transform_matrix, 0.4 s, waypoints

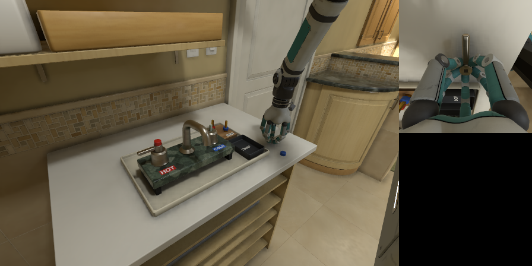R 485 -368 30, 0 1 -100, -47 88 1, 20, tips 0 -20 146, 20 -6 146, 11 14 147, -10 13 147, -16 -5 146. Base. Camera 205 346 469, 61 -61 -51, -71 -71 0
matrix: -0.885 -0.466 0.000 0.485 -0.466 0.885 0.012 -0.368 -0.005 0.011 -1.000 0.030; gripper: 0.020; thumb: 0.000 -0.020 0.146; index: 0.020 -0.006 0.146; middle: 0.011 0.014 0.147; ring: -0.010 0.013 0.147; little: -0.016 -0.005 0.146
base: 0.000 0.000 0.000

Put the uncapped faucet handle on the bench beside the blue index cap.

matrix: -0.885 -0.465 0.000 0.484 -0.465 0.885 0.003 -0.369 -0.002 0.003 -1.000 0.016; gripper: 0.005; thumb: 0.000 -0.011 0.142; index: 0.010 -0.007 0.142; middle: 0.000 0.005 0.140; ring: -0.002 0.004 0.141; little: -0.005 0.001 0.140
